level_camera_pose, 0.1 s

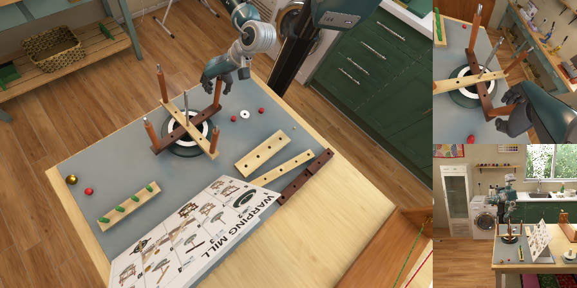R 52 562 453, 12 99 -5, -98 13 18, 36, tips 15 21 124, 21 72 125, 4 72 125, -13 74 122, -28 77 109. Base. Camera 726, 8 91 41, 100 -9 0
R513640363512599495402513518036t500500500i500500500m500500500r500500500l500500500 B500500500

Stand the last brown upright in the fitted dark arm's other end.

R513640363512599495402513518032t500507500i500497500m500496501r500499500l500497500
